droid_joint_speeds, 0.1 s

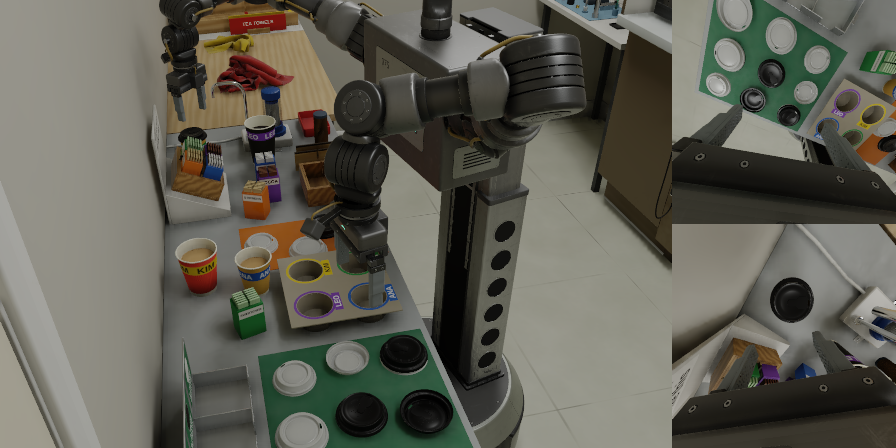R joints 125 62 -130 91 -80 15 -11, 481 -539 191, 1 0 -100, -81 -58 -1, 77. L joints -30 132 33 117 -69 29 145, 433 416 283, 0 0 -100, 0 -100 0, 110. Torso joints 718. Base. Camera 783 1156 955, -32 -76 -57, -91 41 -3

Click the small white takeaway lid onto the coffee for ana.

[0.12, -0.16, 0.10, 0.76, 0.18, 0.06, -0.34, 0.25, 0.03, -0.02, -0.01, 0.02, -0.01, 0.00, 0.00, 0.00, -0.002, 0.000, 0.000, 0.00]
